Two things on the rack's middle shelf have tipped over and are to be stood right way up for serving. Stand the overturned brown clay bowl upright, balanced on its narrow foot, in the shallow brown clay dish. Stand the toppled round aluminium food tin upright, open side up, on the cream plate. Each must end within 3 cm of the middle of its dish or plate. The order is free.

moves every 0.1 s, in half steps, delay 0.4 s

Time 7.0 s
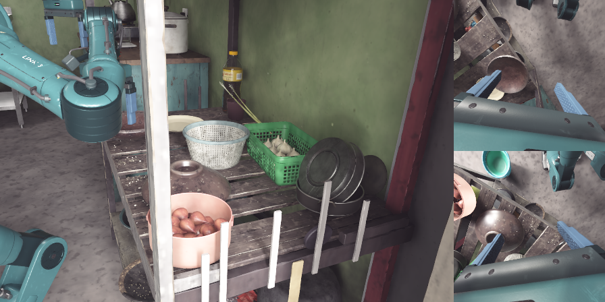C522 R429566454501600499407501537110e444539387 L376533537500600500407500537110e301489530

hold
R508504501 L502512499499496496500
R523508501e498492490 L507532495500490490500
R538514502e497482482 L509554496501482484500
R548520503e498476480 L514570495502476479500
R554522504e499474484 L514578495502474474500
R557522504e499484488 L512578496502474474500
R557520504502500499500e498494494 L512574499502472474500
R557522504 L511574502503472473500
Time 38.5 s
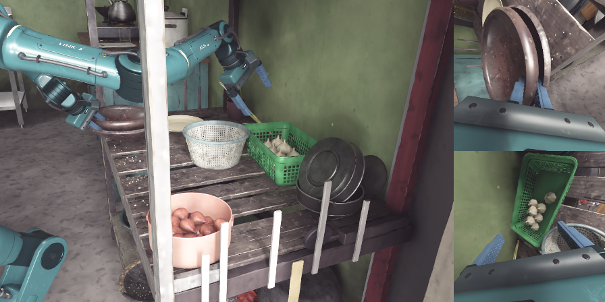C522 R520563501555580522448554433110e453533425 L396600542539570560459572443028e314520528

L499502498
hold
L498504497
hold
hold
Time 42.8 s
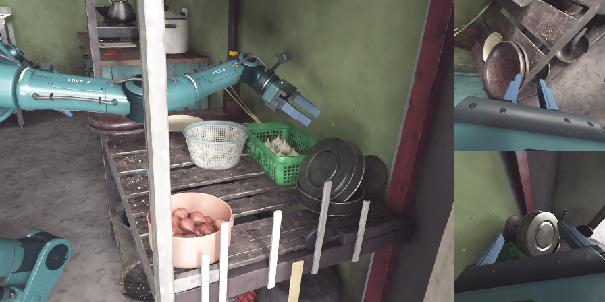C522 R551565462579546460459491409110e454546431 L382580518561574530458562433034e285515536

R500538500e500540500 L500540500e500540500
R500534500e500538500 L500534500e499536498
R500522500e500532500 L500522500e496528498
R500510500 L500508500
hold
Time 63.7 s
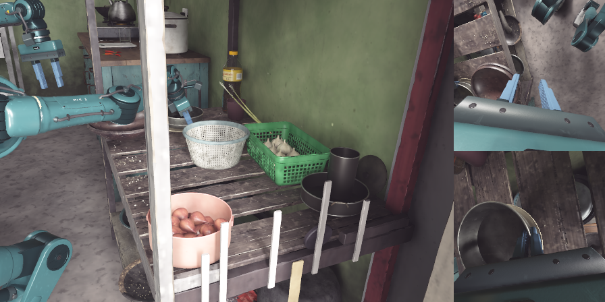C522 R465606570533588533541518411006e428563479 L367562519515599499401515506041e285521531

R499512498
R500500500
R502498499
hold
hold
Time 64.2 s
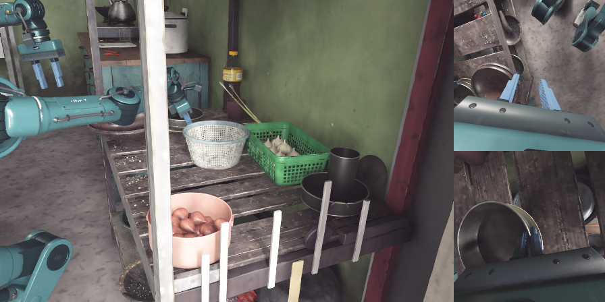C522 R465607571533588534541519411006e428564479 L367562519515599499401515506041e285521531

hold
hold
R500500500500500500518
hold
hold
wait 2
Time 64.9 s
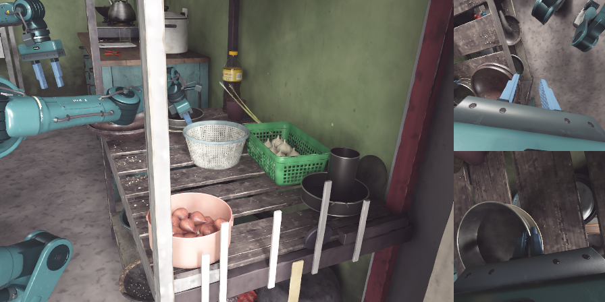C522 R465607570533588533541518411006e428564479 L367562519515599499401515506041e285521531

hold
R494486495
R488468486
R481444479
R473428472500500500508
R471416459
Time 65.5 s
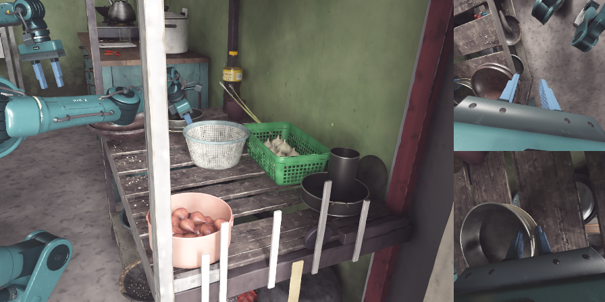C522 R465607570533588533541518411024e428564479 L367562519515599499401515506041e285521531

R474418450500500500508
R484438450
R493458459
R497480475
hold
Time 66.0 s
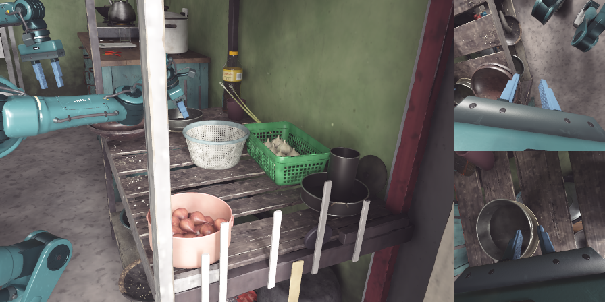C522 R460592564533588534541519411032e436561472 L367562519515599499401515506041e285521531

hold
hold
hold
hold
hold
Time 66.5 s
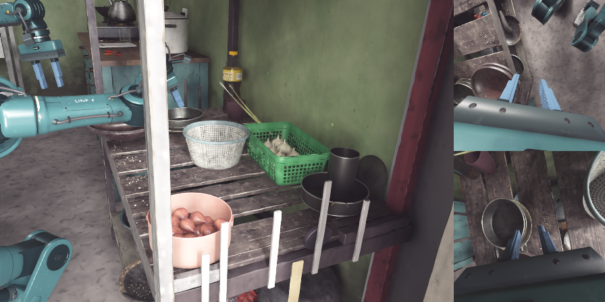C522 R457582555533588534541519411036e441559466 L367562519515599499401515506041e285521531

hold
hold
hold
hold
hold
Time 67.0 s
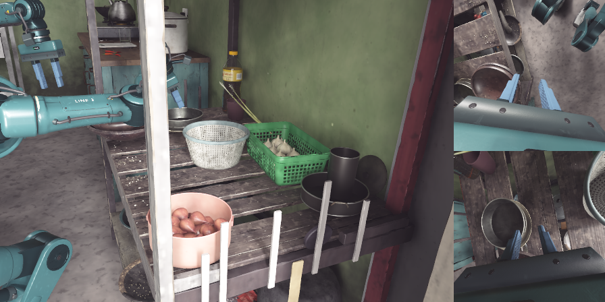C522 R457582555533588534541519411036e441559466 L367562519515599499401515506041e285521531

hold
hold
hold
hold
hold
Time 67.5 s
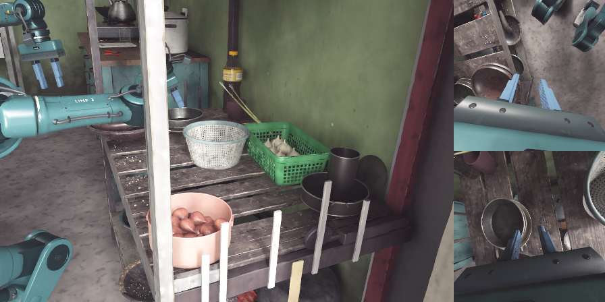C522 R457582556533588534541519411036e441559466 L367562519515599499401515506041e285521531

done
